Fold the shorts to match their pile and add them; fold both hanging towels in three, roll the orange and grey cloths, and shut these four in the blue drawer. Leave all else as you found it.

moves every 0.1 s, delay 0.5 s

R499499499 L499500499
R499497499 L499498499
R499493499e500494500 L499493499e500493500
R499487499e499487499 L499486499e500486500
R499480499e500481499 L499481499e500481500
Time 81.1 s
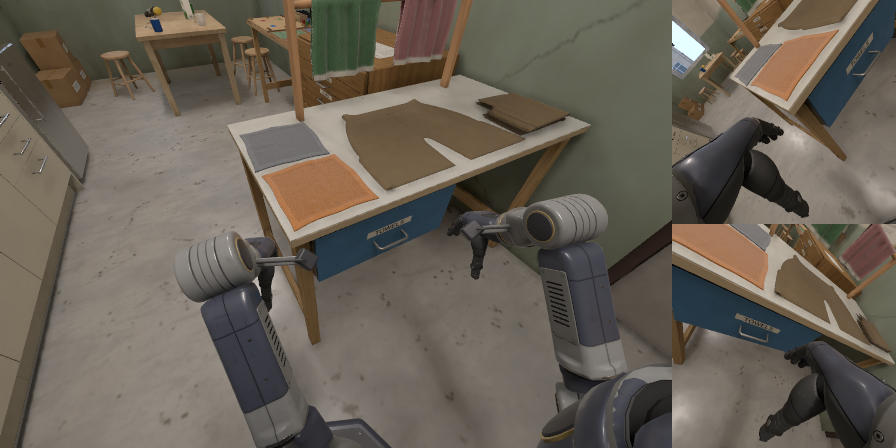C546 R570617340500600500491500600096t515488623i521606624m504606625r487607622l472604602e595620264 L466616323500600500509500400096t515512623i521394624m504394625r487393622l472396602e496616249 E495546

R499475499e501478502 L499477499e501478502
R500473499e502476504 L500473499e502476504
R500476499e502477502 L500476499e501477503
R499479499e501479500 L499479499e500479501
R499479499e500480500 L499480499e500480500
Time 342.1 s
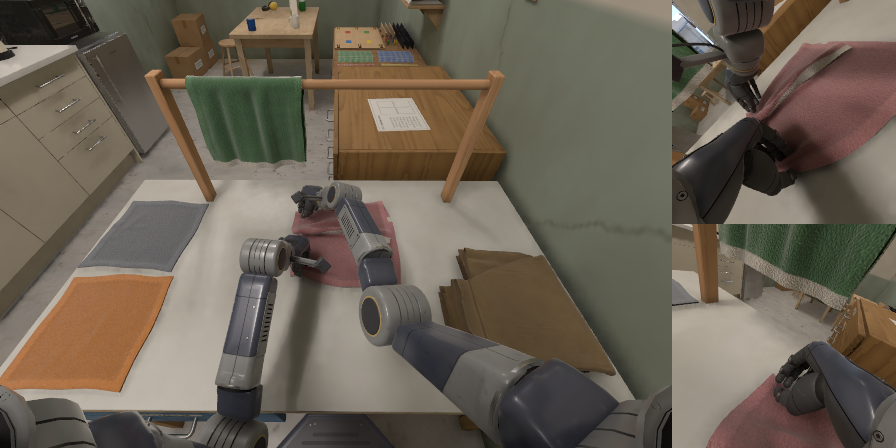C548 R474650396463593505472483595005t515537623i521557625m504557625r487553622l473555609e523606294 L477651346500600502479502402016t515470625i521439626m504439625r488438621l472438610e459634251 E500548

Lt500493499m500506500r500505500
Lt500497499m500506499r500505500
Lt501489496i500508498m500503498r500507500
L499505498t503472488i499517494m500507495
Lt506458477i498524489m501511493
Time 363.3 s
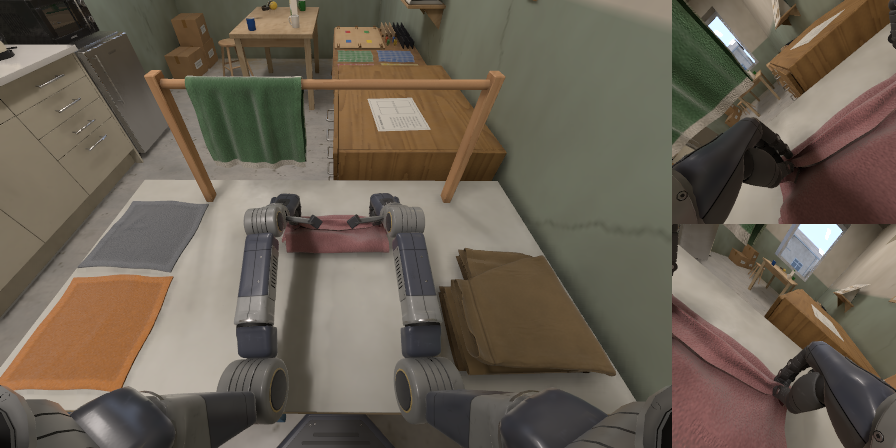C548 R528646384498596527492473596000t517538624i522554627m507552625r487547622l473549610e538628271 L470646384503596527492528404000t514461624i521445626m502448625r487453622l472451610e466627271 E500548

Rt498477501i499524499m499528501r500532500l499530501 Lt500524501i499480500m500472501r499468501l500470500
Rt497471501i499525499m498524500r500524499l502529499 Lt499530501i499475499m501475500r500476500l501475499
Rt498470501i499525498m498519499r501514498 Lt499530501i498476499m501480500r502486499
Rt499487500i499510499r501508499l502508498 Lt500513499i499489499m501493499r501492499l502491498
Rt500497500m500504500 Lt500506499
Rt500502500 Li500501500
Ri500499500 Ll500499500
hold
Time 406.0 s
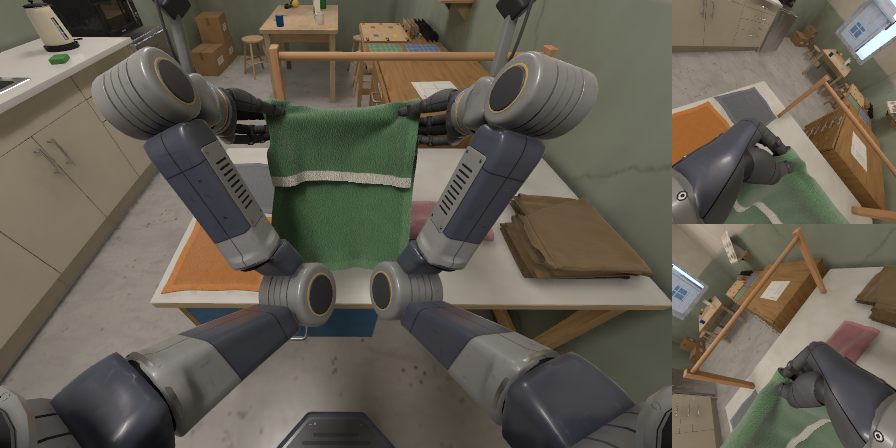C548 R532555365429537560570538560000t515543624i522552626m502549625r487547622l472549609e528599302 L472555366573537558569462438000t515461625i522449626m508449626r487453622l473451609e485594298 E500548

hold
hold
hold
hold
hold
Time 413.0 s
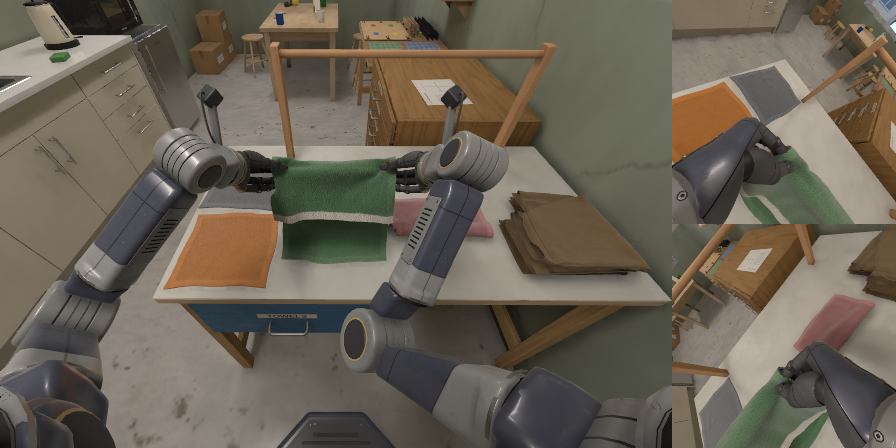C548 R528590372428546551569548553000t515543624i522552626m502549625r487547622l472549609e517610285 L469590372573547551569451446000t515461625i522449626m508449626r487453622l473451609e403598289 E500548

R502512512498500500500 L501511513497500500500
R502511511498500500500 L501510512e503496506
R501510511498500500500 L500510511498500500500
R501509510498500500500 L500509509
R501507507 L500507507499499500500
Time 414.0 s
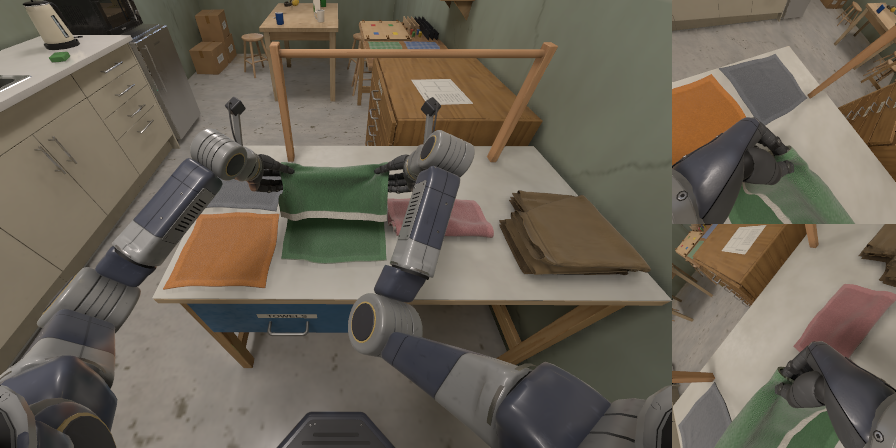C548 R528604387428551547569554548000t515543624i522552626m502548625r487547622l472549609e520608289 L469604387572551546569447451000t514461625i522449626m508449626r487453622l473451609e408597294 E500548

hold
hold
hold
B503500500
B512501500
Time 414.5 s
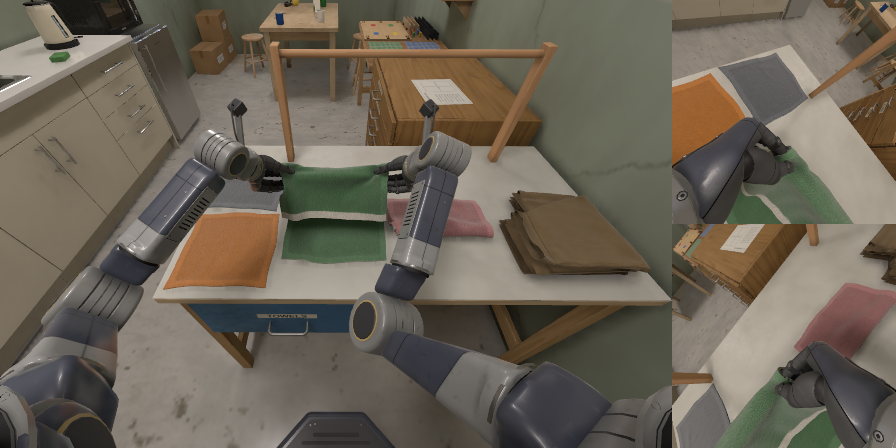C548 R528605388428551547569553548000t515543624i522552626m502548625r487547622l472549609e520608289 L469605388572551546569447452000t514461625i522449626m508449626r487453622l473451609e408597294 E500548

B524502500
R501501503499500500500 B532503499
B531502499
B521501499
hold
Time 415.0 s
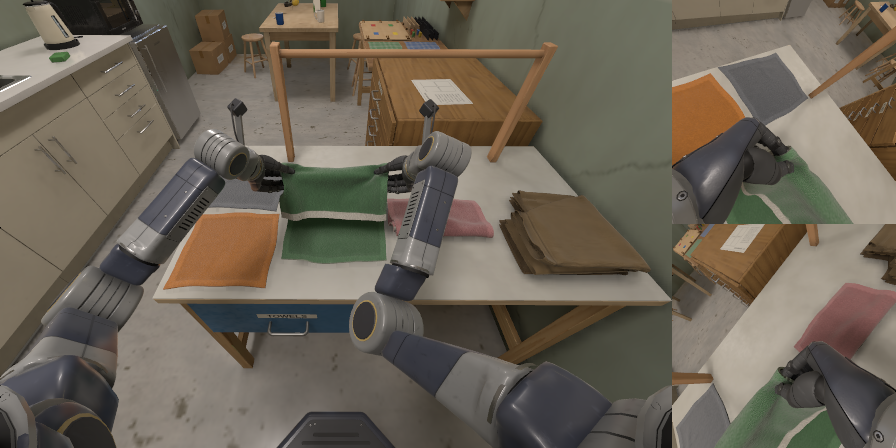C548 R528605388428551547569553549000t515543624i522552626m502548625r487547622l472549609e520608291 L469605388572551547569447451000t514461625i522449626m508449626r487453622l473451609e408597296 E500548

R502494490
hold
hold
hold
hold
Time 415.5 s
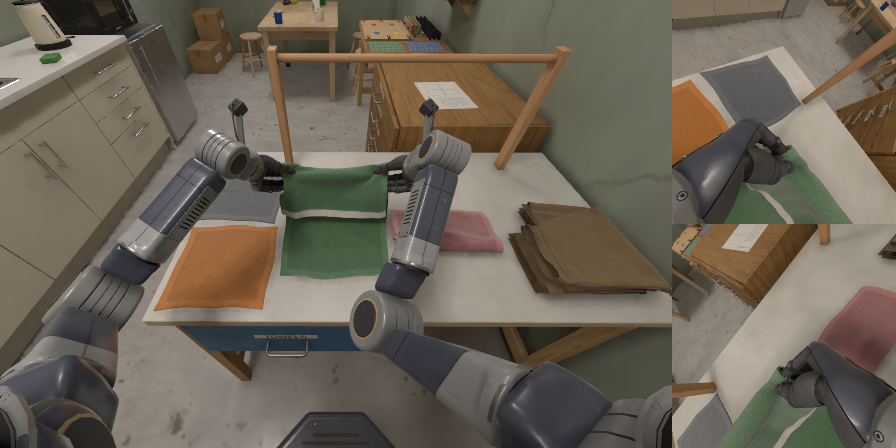C549 R528606387428552546569554548000t515543624i522552626m502548625r487547622l472549609e520607287 L469606387572552546569446452000t514461625i522449626m508449626r487453622l473451609e408597291 E500548

hold
hold
hold
hold
hold
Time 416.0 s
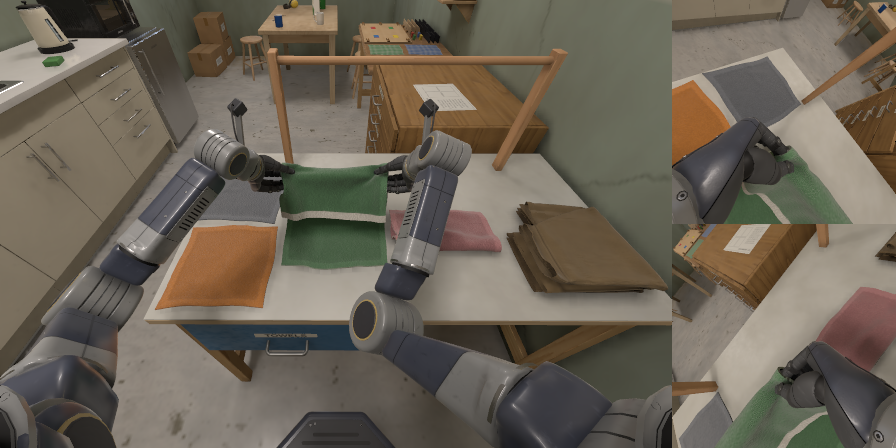C548 R528605388428551546569554548000t515543624i522552626m502548625r487547622l472549609e520608289 L469605388572552546569446452000t514461625i522449626m508449626r487453622l473451609e408597293 E500548

R501500500 L501500500
L501499499
hold
hold
hold
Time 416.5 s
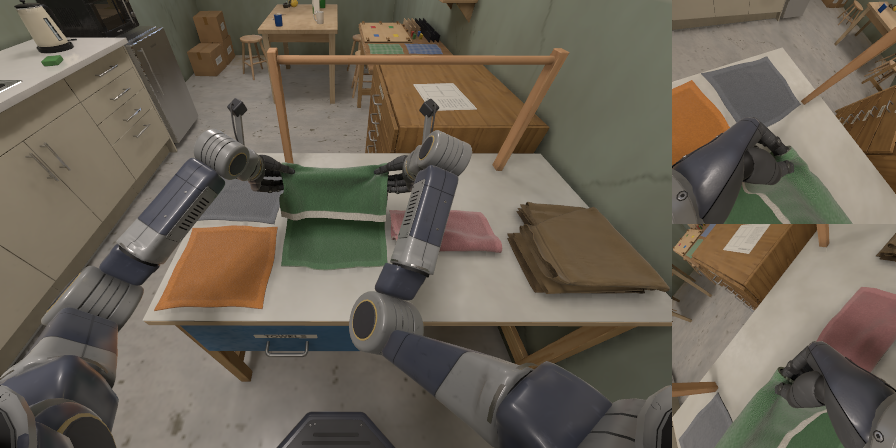C548 R528605388428551547569554548000t515543624i522552626m502548625r487547622l472549609e520608290 L469605388572551546569447452000t514461625i522449626m508449626r487453622l473451609e408597294 E500548

hold
hold
hold
hold
hold
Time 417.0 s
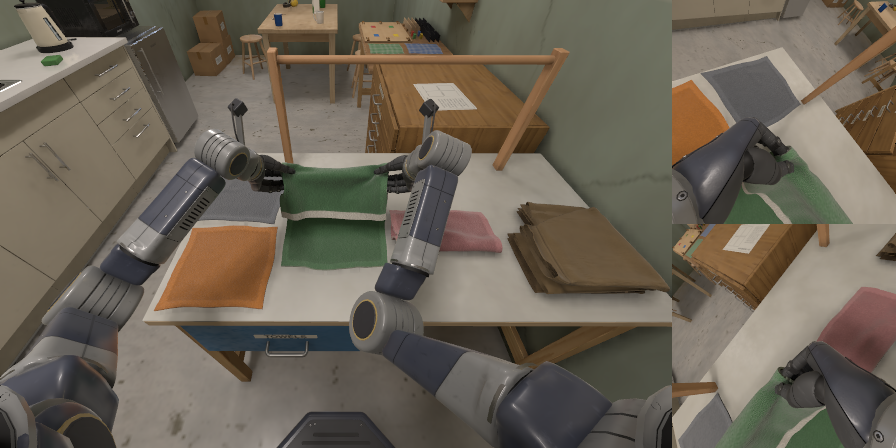C548 R528605388428551547569554548000t515543624i522552626m502548625r487547622l472549609e520608290 L469605388572551546569447452000t514461625i522449626m508449626r487453622l473451609e408597294 E500548

hold
hold
hold
hold
hold
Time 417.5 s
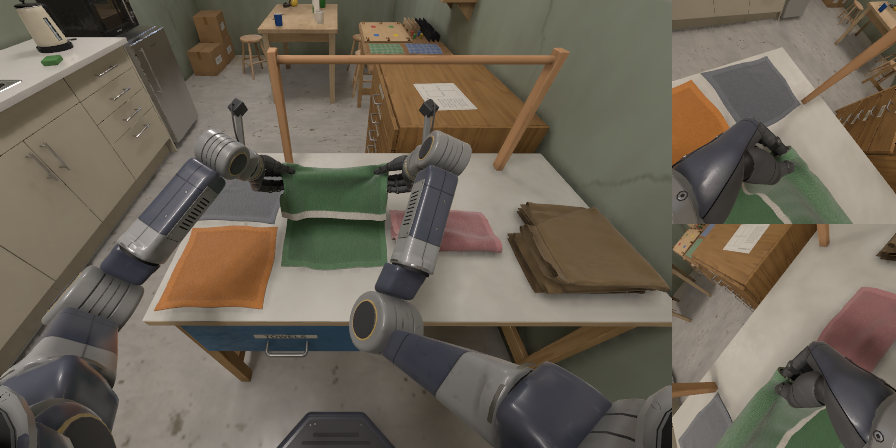C548 R528605388428551547569554548000t515543624i522552626m502548625r487547622l472549609e520608290 L469605388572551546569447452000t514461625i522449626m508449626r487453622l473451609e408597294 E500548

hold
hold
hold
hold
hold
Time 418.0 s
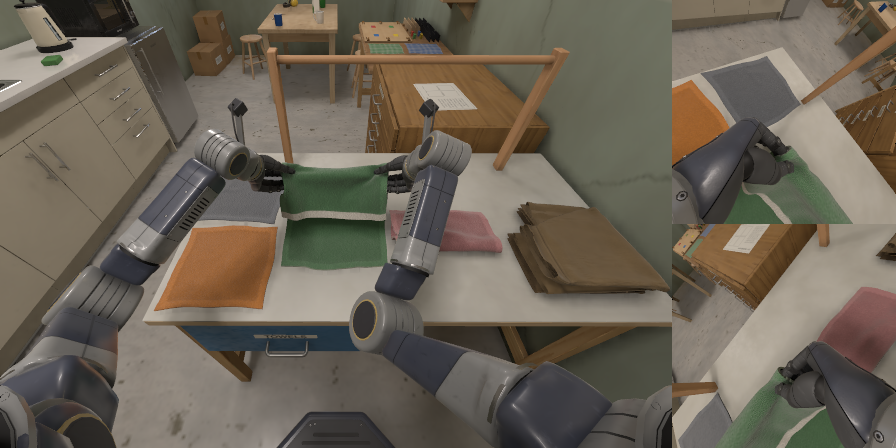C548 R528605388428551547569554548000t515543624i522552626m502548625r487547622l472549609e520608290 L469605388572551546569447452000t514461625i522449626m508449626r487453622l473451609e408597294 E500548

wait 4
R501499498
R501499497 L500499497 B502500500
R501499495 L500499494 B504500500
R501500493 L500499493 B506500500
R500500491 L500500491 B508500500
R500499488 L499499488 B511500499
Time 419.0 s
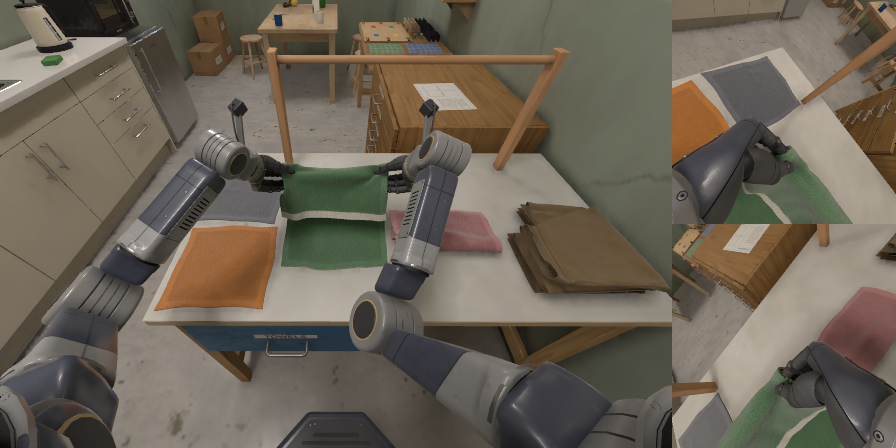C548 R528605387428551547569554548000t515543624i522552626m502548625r487547622l472549609e520608290 L469605388572551546569447452000t514461625i522449626m508449626r487453622l473451609e408597294 E500548

R501499487 L499499487 B513500499
R501500486 L500500486 B514500499
R501500485 L500500485 B514500500
R500499484 L500498483 B515500500
R500499483 L500499483e495503493 B515500500
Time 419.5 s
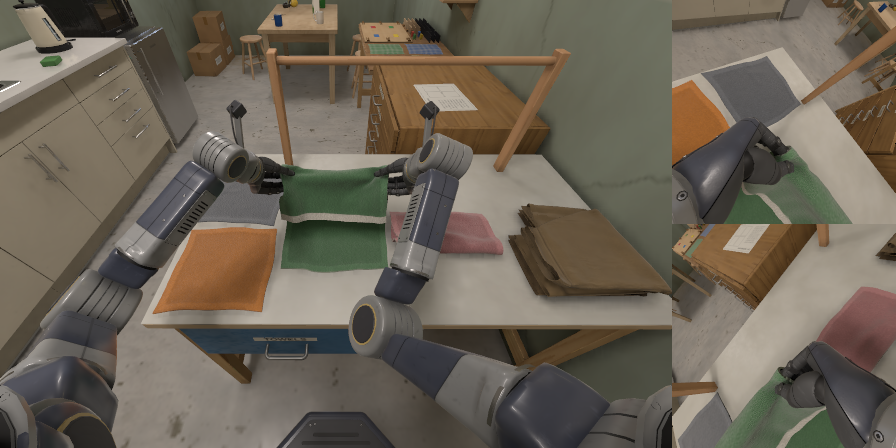C548 R528605384428551547569554548000t515543624i522552626m502548625r487547622l472549609e519610288 L469605385572551546569447452000t514461625i522449626m508449626r487453622l473451609e407599293 E500548

R501499484 L499499484e494502493 B515500499
R501500485 L500499485 B514500499
R500499487 L500499486 B513500499
R501499488 L500499488 B512500500
R501499489 L500499489 B510500500
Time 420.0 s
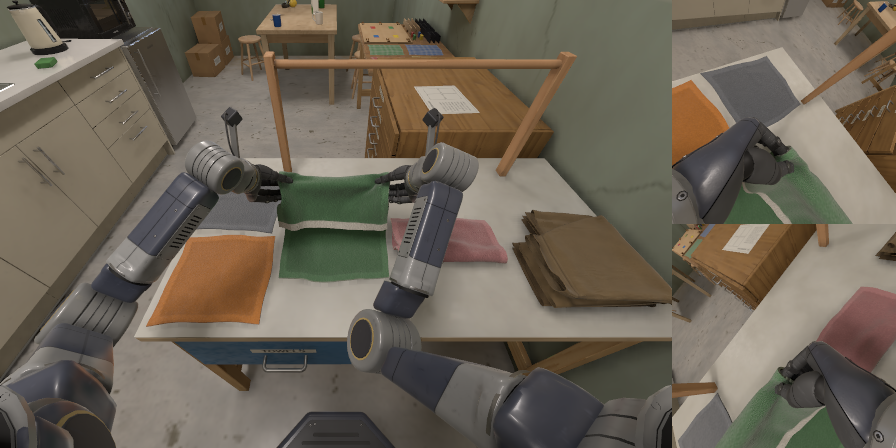C548 R528605377428551547569554548000t515543624i522552626m502548625r487547622l472549609e519613284 L469605377572551547569447452000t514461625i522449626m508449626r487453622l473451609e405602289 E500548

R501499492 L500499492 B507500500
R501499494 L500499494 B505500500
R501499495
hold
L501499498
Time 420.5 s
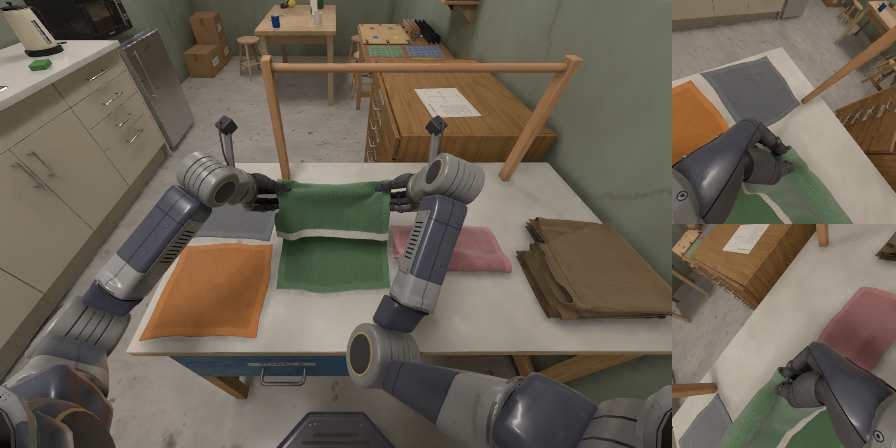C548 R528605370428551547569554548000t515543624i522552626m502548625r487547622l472549609e519616279 L468605370572551547569447452000t514461625i522449626m508449626r487453622l473451609e404604285 E500548

L501499498
hold
hold
hold
hold
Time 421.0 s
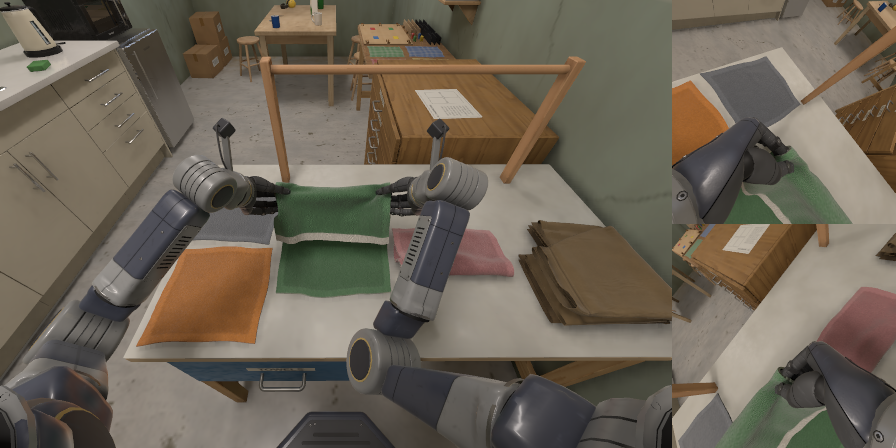C548 R527605368428551547569554548000t515543624i522552626m502548625r487547622l472549609e519616278 L468605368572551546569447452000t514461625i522449626m508449626r487453622l473451609e403604284 E500548

hold
hold
hold
hold
R501502503 L501502503
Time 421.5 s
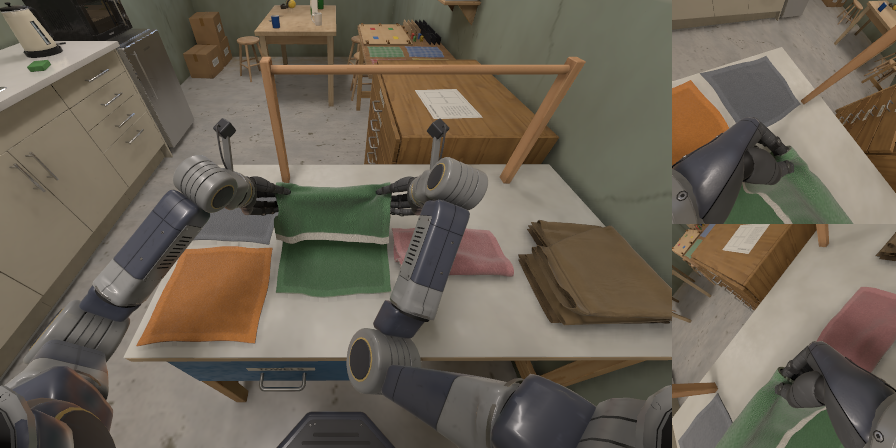C548 R527605368428551547569554548000t515543624i522552626m502548625r487547622l472549609e519616278 L468605368572551546569447452000t514461625i522449626m508449626r487453622l473451609e404604284 E500548

R501505507499500500500 L501504506499500500500
R502506509498500500500 L500506508498500500500
R502506510 L500506510
R502507511499500500500 L500507511498500500500
R502508511498500500500 L500508511
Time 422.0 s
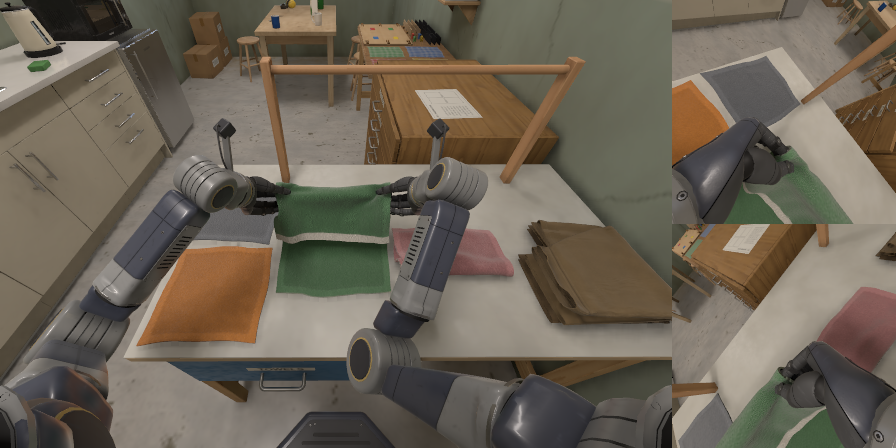C548 R527605368428551547569554548000t515543624i522552626m502548625r487547622l472549609e519616279 L468605369572551546569447452000t514461625i522449626m508449626r487453622l473451609e404604284 E500548

R502508512498500500500 L500508512498500500500
R501509513498500500500 L500509513498499500500
R502510513498500500500 L500509513498499500500
R502510514498500500500 L499510513498500501500e503494508
R502511514497500499500 L500510514498500501500e503493509
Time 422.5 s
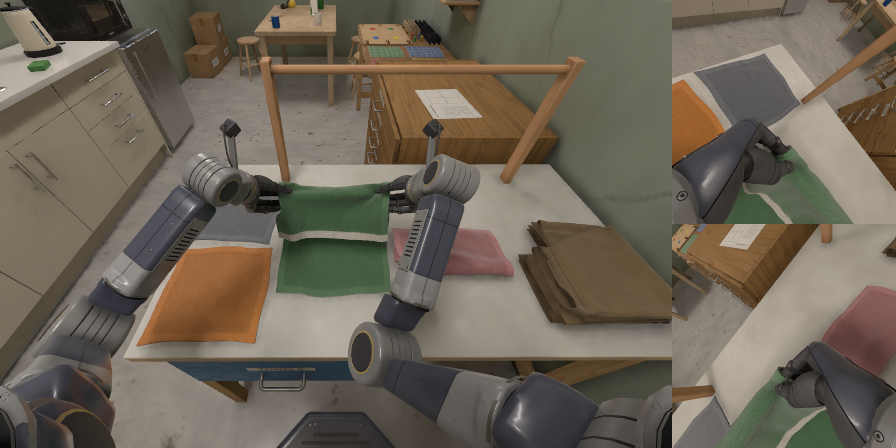C548 R528610375428553545569555547000t515543624i522552626m502548625r487547622l472549609e519615282 L468610375572553544569445453000t514461625i522449626m508449626r487453622l473451609e406604286 E500548

R501511514497500499500 L500511515497500500500
R501511515497500500500 L500511515497500500500
R502511515497501500500 L499511515497500500500
R502512515497501500500m503489494 L500512514497500500500
R501512514497500500500 L500512514497499500500
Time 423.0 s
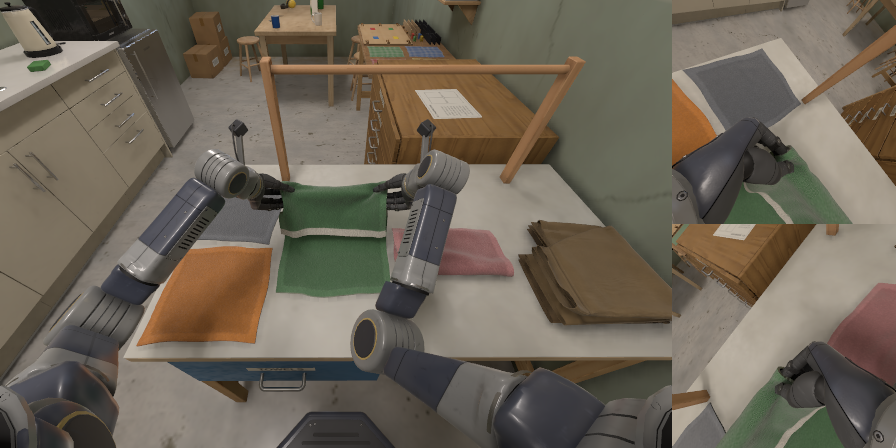C548 R528615382428555542569557545000t515543624i522552626m502548625r487547622l472549609e521612286 L468615382572555543569444455000t514461625i522449626m508449626r487453622l473451609e408602290 E500548

R501512514497500500500 L500512514497499500500
R501511514497501500500m501488493 L500511514497500500500
R501512513497501500500 L499512514497500500500
R501512513498500500500 L500512513497500500500
R502512512498500500500 L500511512
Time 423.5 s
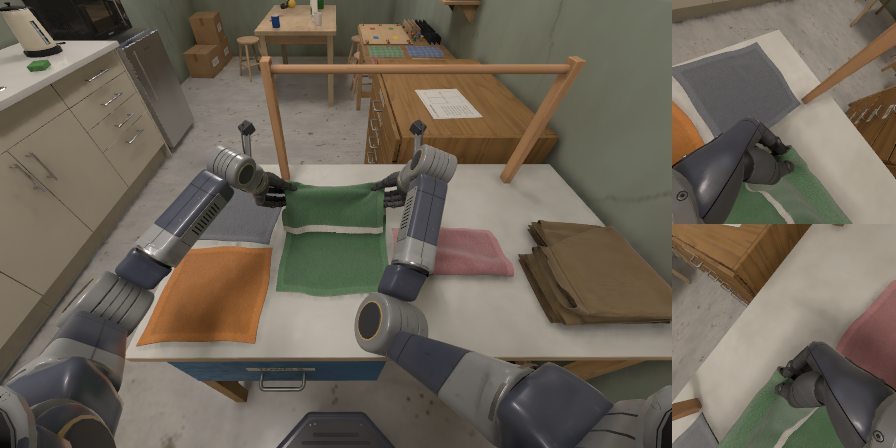C548 R528622391428557539569559541000t515543624i522552626m503549625r487547622l472549609e523608291 L468622390572557539569441459000t514461625i522449626m508449626r487453622l473451609e412600295 E500548

R501510511498500500500 L500510511498500501500
R501510510498500500500 L500511510498500501500e510491510
R501510510498500500500 L500511510498499500500
R501510509498500500500 L499509509498499500500
R501509508498500500500 L500509508498500500500
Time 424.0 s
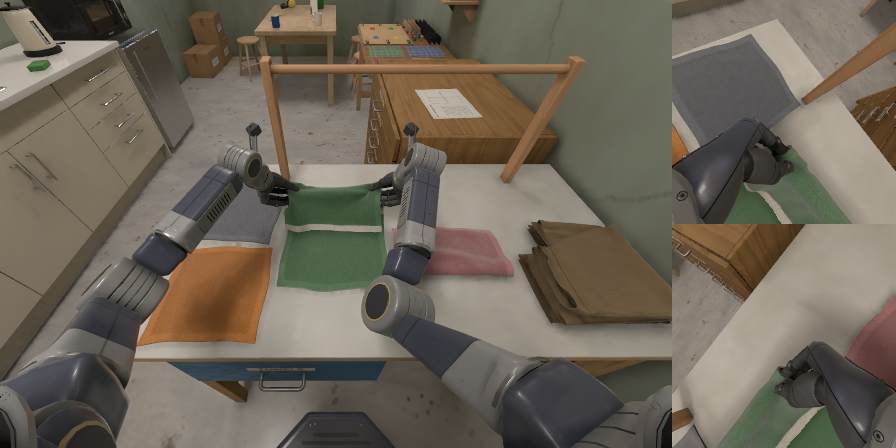C548 R528629398428559536569561538000t515543624i522552626m504549625r487547622l472549609e526604296 L468629398572559536569438463000t514461625i522449626m508449626r487453622l473451609e418597300 E500548

R501508507498501500500 L500508507498500500500
R501507505 L500506505
R501503503 L500503502
L499500500
hold
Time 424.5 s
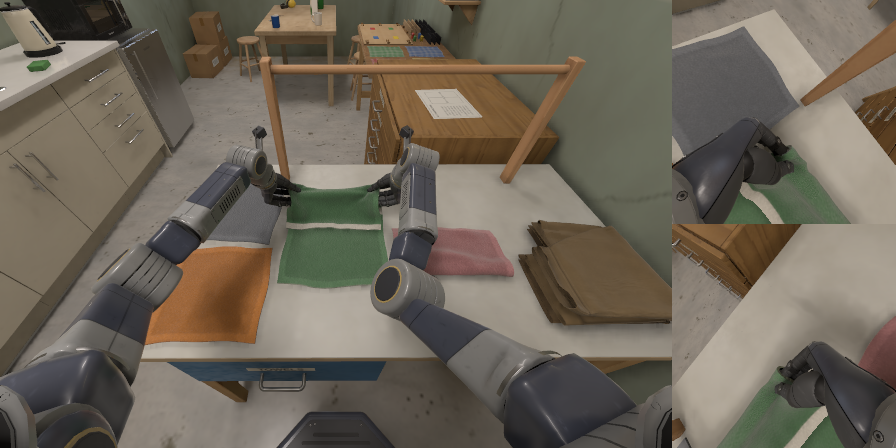C548 R528635404428561533569563536000t515543624i522552626m504549625r487547622l472549609e530599301 L468635404572561534569437465000t514461625i522449626m508449626r487453622l473451609e423594304 E500548

hold
R501499498
hold
R501501500 L499501500
R501504502 L499505502
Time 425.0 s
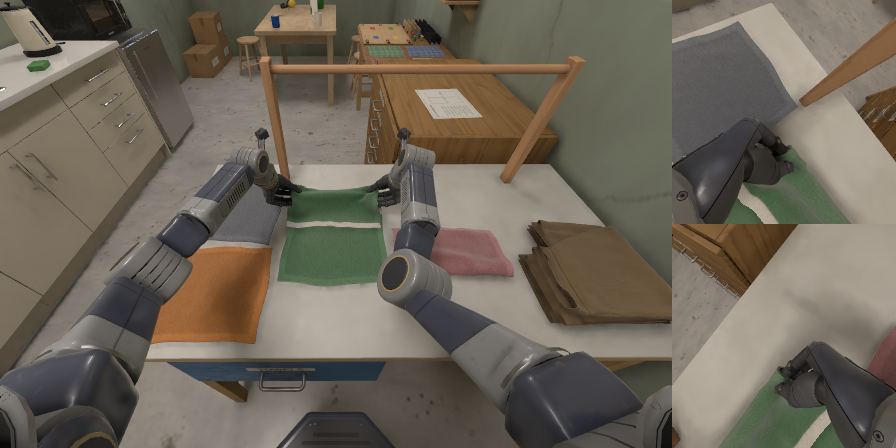C548 R528638407428561533569564534000t515543624i522552626m504549625r487547622l472549609e532598303 L468638407572561533569436466000t514461625i522449626m508449626r487453622l473451609e426593305 E500548

R502506504 L499507504
R502507505499500499500 L499508505
R502505504 L498505503499500501500
R502502501500500500500 L499502500
hold
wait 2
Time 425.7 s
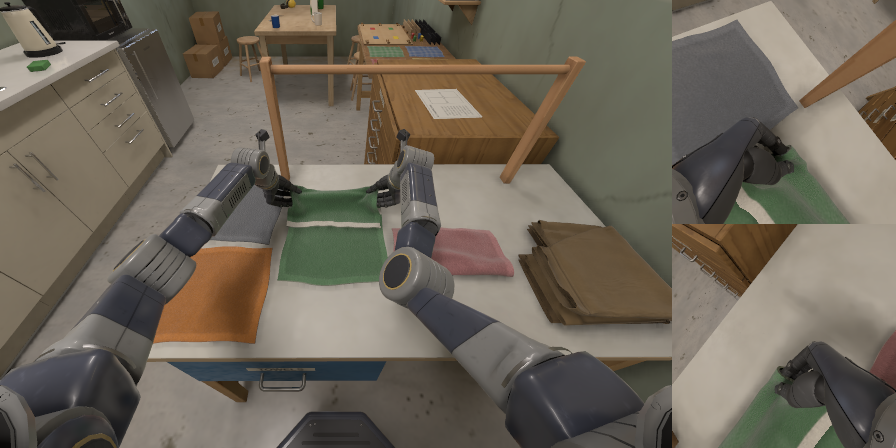C548 R528640408428561532569564534000t515543624i522552626m504549625r487547622l472549609e534596304 L468640409572561533569436466000t514461625i522449626m508449626r487453622l473451609e428592306 E500548

hold
Rt505538478i496476488m501490495r500502500l500501500 Lt506459476i497523488m497511493r500498500l499498500
Rt502518491i498491495m500501498r500508500l499509501 Lt503478490i498508496m497502497r500492500l498492501
Rt500493499i499510500m499513500r499518500l499515501 Lt501503498i499489500m497489499r499484500l498484501
Rt499483500i499514500m498517500r500515500l500515500 Lt501513499i500485500m498485500r500482500l500484500
Rt499479501i498516499m499517501r501508499 Lt502515500i500481500m498485500l501488499
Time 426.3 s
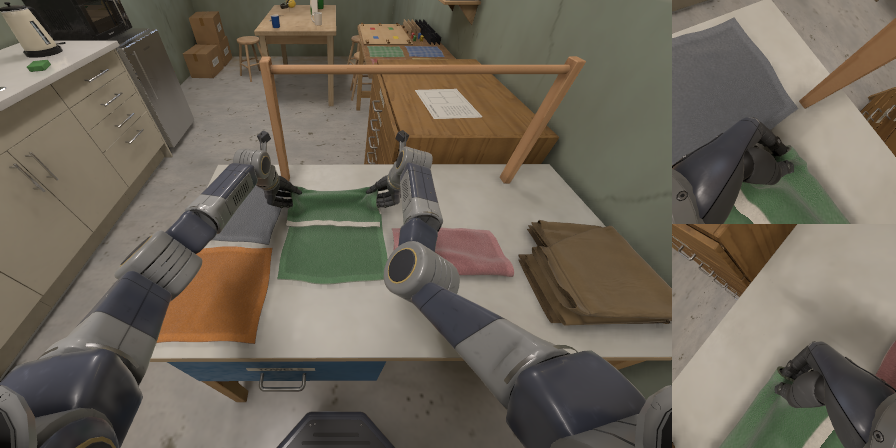C548 R528642410428561532569564534000t515543624i522552626m504549625r487547622l472549609e534596305 L468642409572562532570437467000t514461625i522449626m508449626r487453622l473451609e429592307 E500548

Rt499485501i499510499r501507500l501507499 Li500489499r501493500
Rt500495500i499503499m500503500l501505500 Lt500505500i500497499m500497500l501496499
Rt500501500i500499500 Lt499500500i500502500r500499500
Rm500499500 Lt500499500m500501500
R500499498
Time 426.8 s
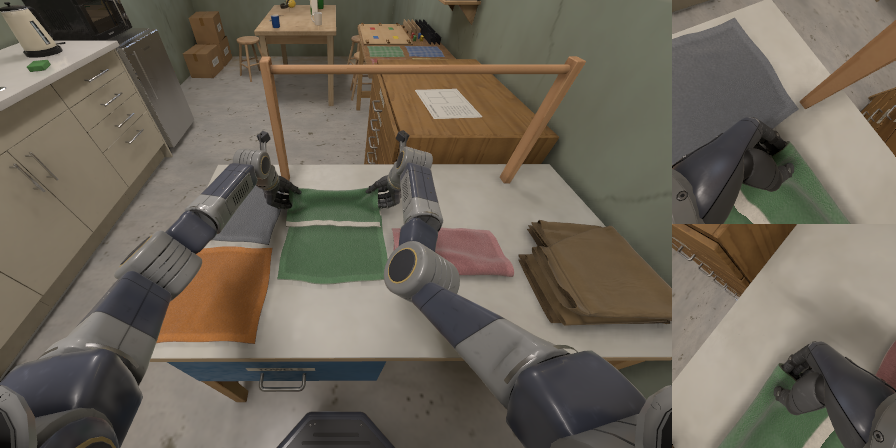C548 R528642410428562532570563534019t515530624i522565626m504565625r487563622l472565610e535596305 L467642409571562532570437467019t515470624i521435626m504435625r487435622l472434610e429592307 E500548

Ri500499500
hold
hold
hold
hold
L501499499
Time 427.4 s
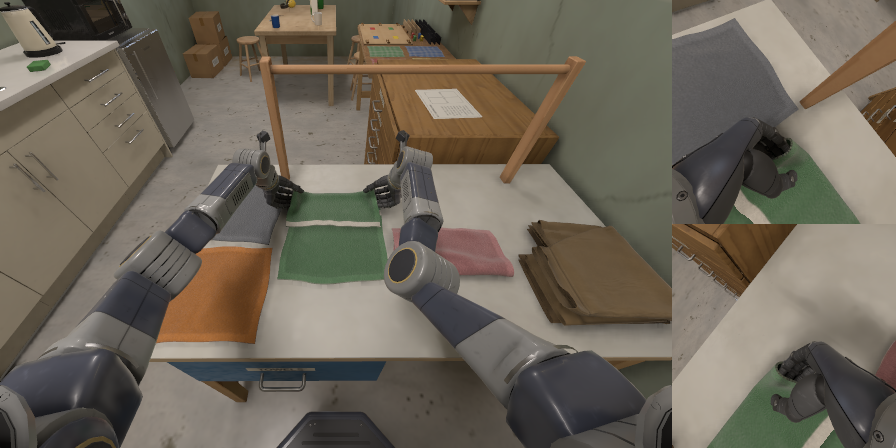C548 R528642409428562532569564534026t515526624i521567625m504567625r488568622l473570610e535596305 L468642409572562532570437467026t515474624i521432626m504432625r487432622l473430609e429592307 E500548

hold
L501498499
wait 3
R505499499 L496499499
R510499500 L491499499501499499500
R513499501 L487499499
R514499500 L485499499
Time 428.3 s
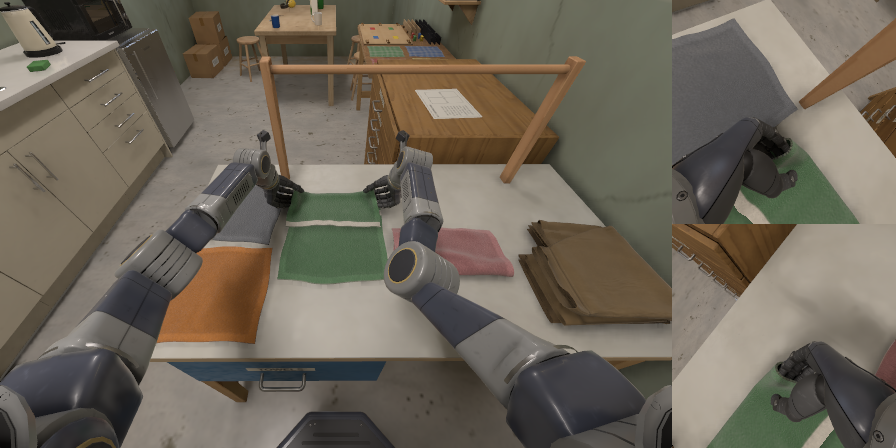C548 R528642409428562532569564534026t515526624i521567625m504567625r488568622l473570610e535596305 L468642409572562532570437467026t515474624i521432626m504432625r487432622l473430609e430591307 E500548

R515498498 L485498498
R515497496 L485497497
R515495495 L486496495
R514494495 L487494494
R512493495 L488494494
R510494495 L491494495
